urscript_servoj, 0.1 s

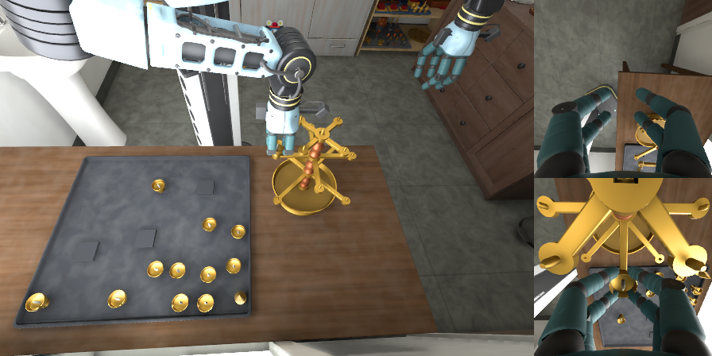R joints 87 25 -105 97 85 -75 104, 447 -58 236, 0 -1 -100, 86 -52 1, 10, tips 19 -12 130, 19 14 130, -19 14 130, -19 -14 130. L joints 99 65 -108 89 -86 80 -5, 502 380 299, 0 0 -100, 88 -47 0, 32, tips 19 24 131, 19 -24 131, -19 -24 131, -19 24 131. Torso joints 852. Base. Camera 730 -297 686, -42 32 -85, 54 84 5
servoj([1.5233, 0.4406, -1.8258, 1.6916, 1.4857, -1.3083, 1.8121]) # right
rq_move(232) # right
set_thumb([0.019, -0.012, 0.130]) # right
set_index([0.019, 0.014, 0.130]) # right
set_middle([-0.019, 0.014, 0.130]) # right
set_ring([-0.019, -0.014, 0.130]) # right
servoj([1.7217, 1.1270, -1.8859, 1.5494, -1.5005, 1.3880, -0.0812]) # left
rq_move(182) # left
set_thumb([0.019, 0.024, 0.131]) # left
set_index([0.019, -0.024, 0.131]) # left
set_middle([-0.019, -0.024, 0.131]) # left
set_ring([-0.019, 0.024, 0.131]) # left
set_torso([0.852])
set_base([0.000, 0.000, 0.0000])

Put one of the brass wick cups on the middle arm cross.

servoj([1.5243, 0.4426, -1.8255, 1.6952, 1.4857, -1.3090, 1.8138]) # right
rq_move(255) # right
set_thumb([0.019, -0.010, 0.130]) # right
set_index([0.019, 0.008, 0.128]) # right
set_middle([-0.018, 0.008, 0.128]) # right
set_ring([-0.018, -0.008, 0.128]) # right
set_index([0.019, -0.025, 0.131]) # left
set_ring([-0.019, 0.025, 0.131]) # left
set_base([0.000, 0.000, 0.0001])
